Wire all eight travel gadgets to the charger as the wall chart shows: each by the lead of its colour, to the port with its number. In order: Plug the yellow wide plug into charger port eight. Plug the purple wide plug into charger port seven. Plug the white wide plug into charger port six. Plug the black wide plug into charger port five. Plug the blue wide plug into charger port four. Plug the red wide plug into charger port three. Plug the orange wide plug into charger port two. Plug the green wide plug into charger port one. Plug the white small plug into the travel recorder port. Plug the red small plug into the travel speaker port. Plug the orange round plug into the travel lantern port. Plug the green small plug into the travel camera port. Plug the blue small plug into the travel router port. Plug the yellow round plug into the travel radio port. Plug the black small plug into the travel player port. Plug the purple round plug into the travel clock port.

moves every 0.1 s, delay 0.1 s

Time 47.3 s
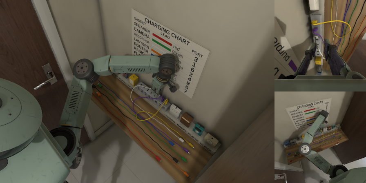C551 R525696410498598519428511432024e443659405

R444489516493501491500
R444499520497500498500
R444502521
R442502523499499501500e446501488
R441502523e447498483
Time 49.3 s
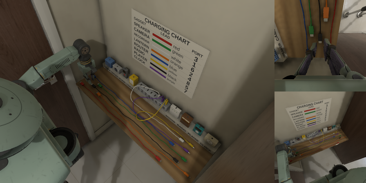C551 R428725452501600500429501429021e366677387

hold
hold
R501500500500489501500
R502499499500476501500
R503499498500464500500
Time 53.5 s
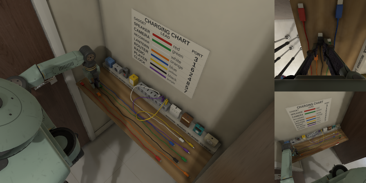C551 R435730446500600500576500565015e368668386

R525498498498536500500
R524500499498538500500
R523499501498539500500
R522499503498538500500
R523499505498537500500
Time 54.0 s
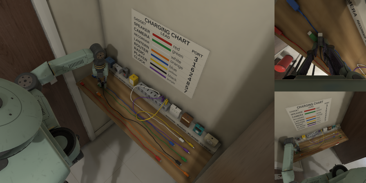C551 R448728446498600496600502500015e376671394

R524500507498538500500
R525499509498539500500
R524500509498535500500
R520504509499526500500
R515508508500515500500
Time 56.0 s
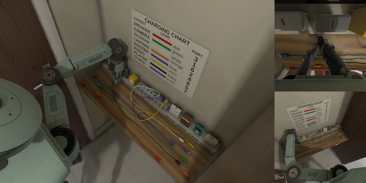C551 R467728456495600494570500429016e398676407

R505489505505500494500
R506491506506500493500
R507493506507500494500
R505495504505499496500
R501496501502500498490
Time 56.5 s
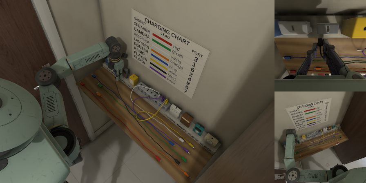C551 R470723458503600504570500429016e394675406

R496489495500502499500
R492480489499505501500
R498469482497516504500
R509464477496528507500
R524471475497536508500
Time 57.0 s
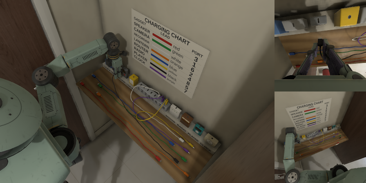C551 R469712452501600501557500418015e393670404

R535479474499541507500
R540483475499542507500
R543484477499542507500
R546490478501541508500
R549495476503541509500
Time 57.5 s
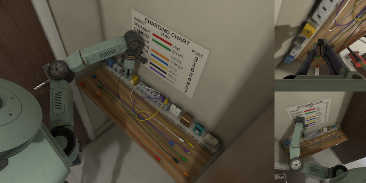C551 R490702439488599503483501401015e412664407

R552502473505540510500
R552508472507535510500
R552510470507524505500
R547510471506512499500
R532512479504505497500
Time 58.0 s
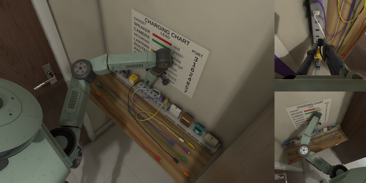C551 R518704424481595524430503429015e439661406

R517515489502502498500
R507511496
Re500505502
hold
hold
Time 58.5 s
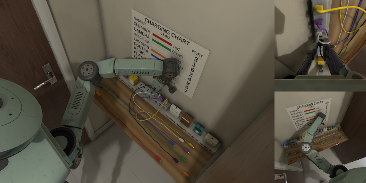C551 R525709420483595527428507431015e446663406

R500503500501499501500
R500505500502499502500
R500505500
R500504500501500501500
R500504500
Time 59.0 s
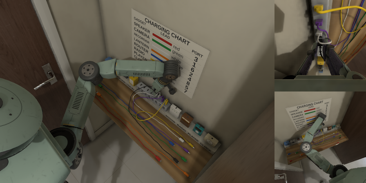C551 R525711420481594529428507431015e447664406

R500504500
R500505500
R500506500
R500509501
R500512501
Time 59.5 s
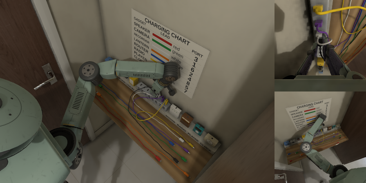C551 R525713420481594529428507431015e447665406

R499514502
R499514502
R500515502
R500516501
hold
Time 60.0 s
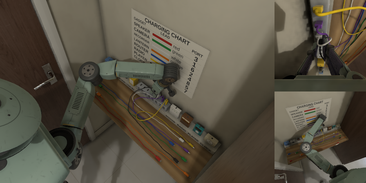C551 R526714420482594530428508431015e447665407

R499514502
R499508502
R499503501
R499501500
hold
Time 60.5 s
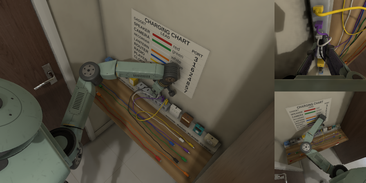C551 R526714420481594529428507431015e447665407

hold
R499501500500500500510
R499501500500500500509
hold
hold
R501494498
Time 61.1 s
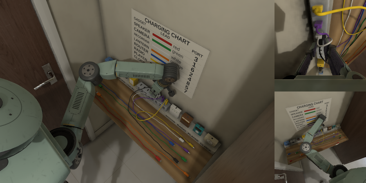C551 R525714420482594529428508431024e447665407

R502482493499499500500
R499471489497494495500
R493464488494486488500
R484463491491477482500
R478469495490471478500
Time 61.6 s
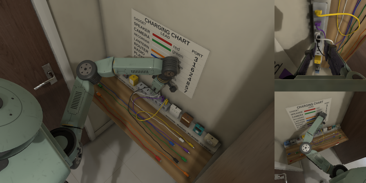C551 R525703416487596523436510423024e444661406

R470477503491466480500
R462487512493463486500
R456494520494460490500
R455499524495460494500
R454501525495458496500e458502493
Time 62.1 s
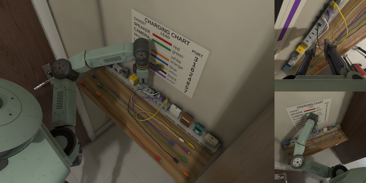C551 R509692418509599511492511401024e416660406

R455501524495459497500
R454502525495458497500
R455502525496459497500
R454503526496459497500
R454505528496459498500
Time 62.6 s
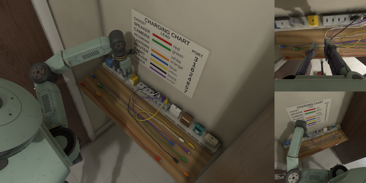C551 R481692432510599509572499430024e394660400

R454509530496459499497
R454513532496459500500
R454516533496459500500
R455519534496458501500
R457522534495459502500
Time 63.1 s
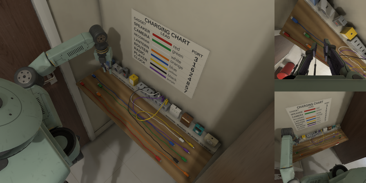C551 R455698449506600507600494501021e381660393

R459525534495459502500
R464531530497465502500
R472540523498473501500
R482541515498482501500
R491535508499491501500
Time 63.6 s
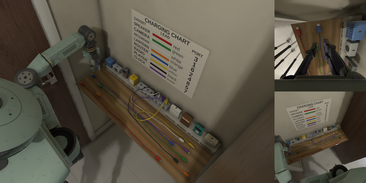C551 R434714465501600501576499565021e379665394

R499521502
R499511500
hold
hold
hold
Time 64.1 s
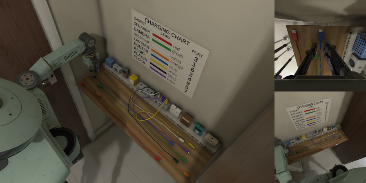C551 R432725467499600500570500571021e378669395

R499511502501501500500
R498522504502501501500
R498524503501500501500
R499518501
R499510500
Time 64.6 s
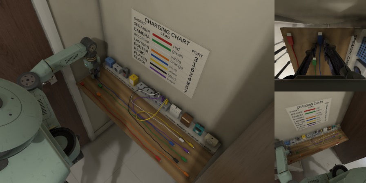C551 R431733468497600503571500571021e377671395

R500503500499500499492
hold
hold
hold
R500500500499500500495
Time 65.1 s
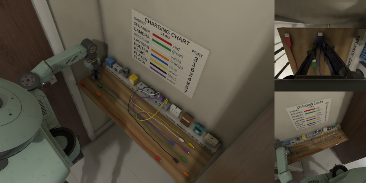C551 R431734468498600503571500571016e377672395

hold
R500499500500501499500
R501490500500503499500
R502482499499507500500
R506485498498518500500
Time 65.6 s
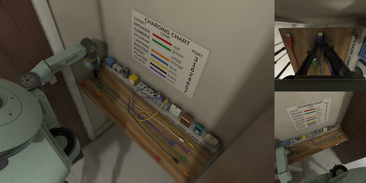C551 R432731468498600503573499568015e377672395

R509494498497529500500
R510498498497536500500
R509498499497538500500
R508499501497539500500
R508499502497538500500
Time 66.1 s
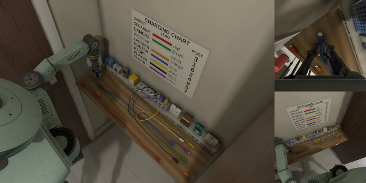C551 R436728467498600498599502515016e380673397

R508499504497538500500
R509499506497538500500
R510499508497538500500
R510500509497536500500
R510504509498527500500
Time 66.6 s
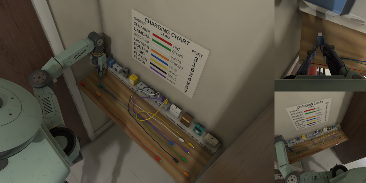C551 R441727470496600494585500447015e387675402

R509507508499517500500
R505506505500508500500
hold
R500500500
hold
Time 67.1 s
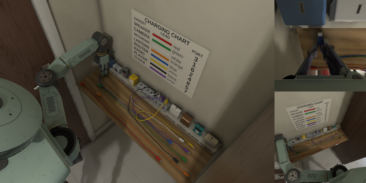C551 R444730473495600493570499429015e393677406

hold
R503501503
R506503506500499501500
R507503506
R505501505
R503498503501500500500
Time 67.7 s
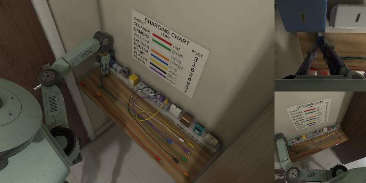C551 R446730475494600493571499430015e396678407

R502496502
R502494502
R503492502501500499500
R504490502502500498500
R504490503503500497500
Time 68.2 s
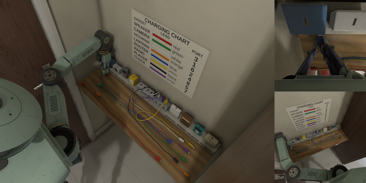C551 R446728476493600493571500430015e398677407

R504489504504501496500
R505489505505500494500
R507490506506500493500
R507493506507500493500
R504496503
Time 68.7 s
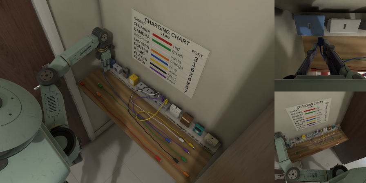C551 R449723478501600501571500430016e395675406

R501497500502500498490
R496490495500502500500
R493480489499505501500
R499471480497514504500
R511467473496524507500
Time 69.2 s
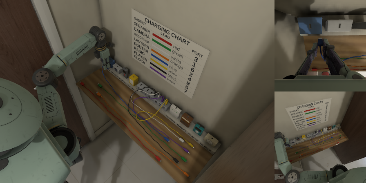C551 R448718477504600505569500427015e391673404

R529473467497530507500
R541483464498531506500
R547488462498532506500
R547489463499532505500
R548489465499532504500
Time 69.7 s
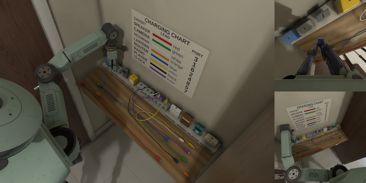C551 R465705459493600501522502402015e399665404

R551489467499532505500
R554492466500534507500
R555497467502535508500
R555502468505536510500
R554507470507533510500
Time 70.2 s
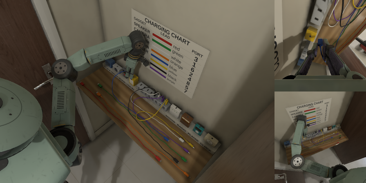C551 R493701440484598509458501409015e420661407

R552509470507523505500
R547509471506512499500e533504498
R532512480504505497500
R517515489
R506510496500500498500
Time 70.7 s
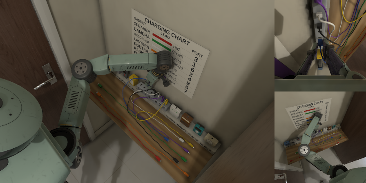C551 R519706426482595527428506431015e441661406

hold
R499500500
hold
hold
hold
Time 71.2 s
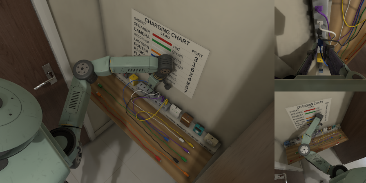C551 R521708425484595527428507431015e441662407

hold
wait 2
R501503500502500502500
R501506500504500504500
R501506499
R500504499
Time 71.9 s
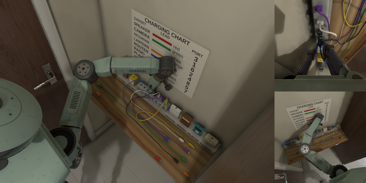C551 R521710425481594529428507431015e443662406

R500504500
R500505501
R500505500
R500506500
R500510501
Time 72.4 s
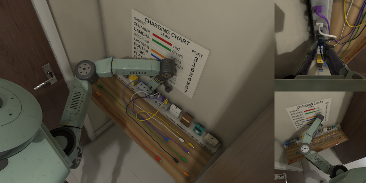C551 R521712425480593530428507431015e443663407

R500513502
R500514502
R499514503
R500515502
R500516502
